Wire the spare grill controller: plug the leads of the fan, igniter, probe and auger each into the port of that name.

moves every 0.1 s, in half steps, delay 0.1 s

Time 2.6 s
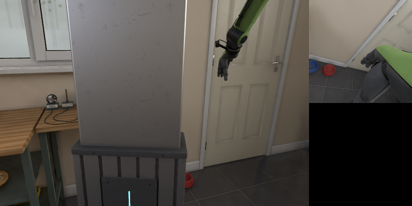C516 R585539505500600500507500600096t515488623i521606624m504606625r487607622e601429446

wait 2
Ri501500500r500489501
Ri502500500m501500500r500458494
Ri502500500m502500500r502437467
Rm502500500r503450447
Rr502478458
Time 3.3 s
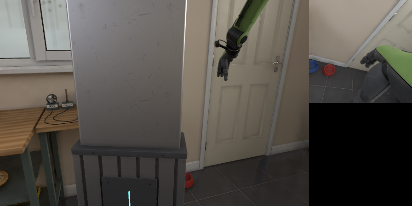C516 R585539505500600500507500600096t515488623i523605624m505606625r488562613e601429446

Rr501496480
Rr500499493
Rt500501500i501498501m500499500r500500494
R506500498502506500500t500509501i500488501m500491500r500501496
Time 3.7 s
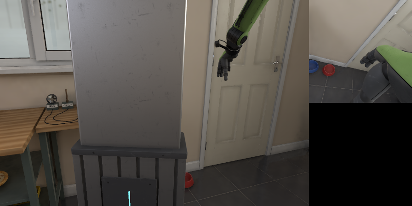C516 R585539505500600500507500600096t515488623i523606624m506606625r490539570e601429446

R518502496506514502500t500511501i500486501m500488500
R532504491508524504500t500514501i500489500m500488500
R544506489512530506500t500512500i500490499m500488500
R550506485514534506500t500513500i500489500m500488500
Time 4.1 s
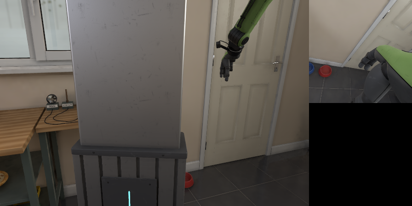C516 R589540505499600504516496599079t515499624i523592626m506595625r490540566e603431442

R550508483514536506500t500513500i500488500m500488500
R548510479512536504500t500513500i500488500m500488500
R545510475512536504500t500510500i500488500m500488500
R545512473512536506500t500509500i500489500m500488500
